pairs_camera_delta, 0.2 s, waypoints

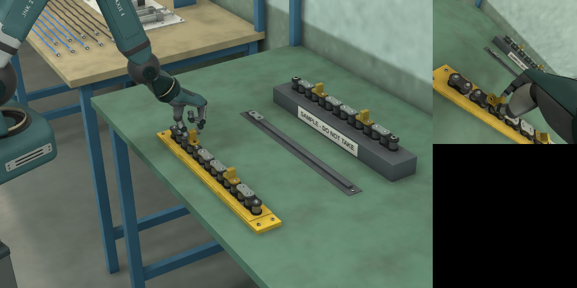R -61 -32 1789, 4 86 50, 90 -25 35, 7, tips 15 32 124, 15 62 125, 7 45 63. Base. Camera 950, -5 -86 -50

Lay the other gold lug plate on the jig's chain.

position x=+3 y=+6 z=+3 rotation rx=-1.1 ry=-1.0 rz=+0.4 grip=-7 thumb thumb_x=+1 thumb_y=+8 thumb_z=-2 index index_x=+1 index_y=-7 index_z=-1 middle middle_x=+0 middle_y=+0 middle_z=+0 | base forward=+0 left=+0 turn_left=+0.0
